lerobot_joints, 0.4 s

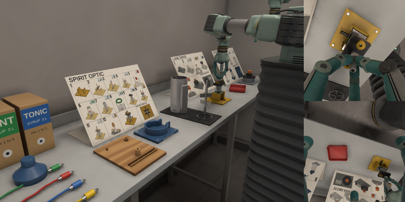R joints -18 128 21 111 -83 91 93, 394 -383 371, 0 0 -100, 0 100 0, 142, tips 0 -82 147, 71 41 147, -71 41 147. L joints 94 -4 -107 68 -106 90 -65, 527 -87 160, 0 0 -100, -31 -95 0, 7, tips 0 10 146, 10 -6 148, -11 -6 147. Torso joints 478. Base. Camera -298 1084 458, 75 -58 -32, -61 -79 -1
{"right_j1.pos": -17.9, "right_j2.pos": 128.1, "right_j3.pos": 21.1, "right_j4.pos": 111.3, "right_j5.pos": -83.5, "right_j6.pos": 91.4, "right_j7.pos": 93.3, "right_grip.pos": 100, "right_thumb_x.pos": 0.0, "right_thumb_y.pos": -81.8, "right_thumb_z.pos": 146.7, "right_index_x.pos": 70.7, "right_index_y.pos": 40.8, "right_index_z.pos": 146.7, "right_middle_x.pos": -70.7, "right_middle_y.pos": 40.8, "right_middle_z.pos": 146.7, "left_j1.pos": 94.2, "left_j2.pos": -4.2, "left_j3.pos": -106.7, "left_j4.pos": 67.8, "left_j5.pos": -106.4, "left_j6.pos": 90.4, "left_j7.pos": -64.8, "left_grip.pos": 5, "left_thumb_x.pos": 0.0, "left_thumb_y.pos": 10.0, "left_thumb_z.pos": 146.2, "left_index_x.pos": 10.3, "left_index_y.pos": -5.7, "left_index_z.pos": 147.8, "left_middle_x.pos": -10.6, "left_middle_y.pos": -5.8, "left_middle_z.pos": 147.3, "t1.pos": 478.1, "forward.pos": 0.0, "left.pos": 0.0, "turn_left.pos": 0.0}

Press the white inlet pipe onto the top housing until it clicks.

{"right_j1.pos": -17.9, "right_j2.pos": 128.1, "right_j3.pos": 21.1, "right_j4.pos": 111.3, "right_j5.pos": -83.5, "right_j6.pos": 91.4, "right_j7.pos": 93.3, "right_grip.pos": 100, "right_thumb_x.pos": 0.0, "right_thumb_y.pos": -81.8, "right_thumb_z.pos": 146.7, "right_index_x.pos": 70.7, "right_index_y.pos": 40.8, "right_index_z.pos": 146.8, "right_middle_x.pos": -70.7, "right_middle_y.pos": 40.8, "right_middle_z.pos": 146.8, "left_j1.pos": 94.1, "left_j2.pos": -3.9, "left_j3.pos": -106.7, "left_j4.pos": 68.2, "left_j5.pos": -106.4, "left_j6.pos": 90.3, "left_j7.pos": -64.8, "left_grip.pos": 0, "left_thumb_x.pos": 0.0, "left_thumb_y.pos": -2.0, "left_thumb_z.pos": 140.1, "left_index_x.pos": -8.7, "left_index_y.pos": 5.3, "left_index_z.pos": 135.7, "left_middle_x.pos": 6.4, "left_middle_y.pos": 3.2, "left_middle_z.pos": 136.3, "t1.pos": 478.1, "forward.pos": 0.0, "left.pos": 0.0, "turn_left.pos": 0.0}
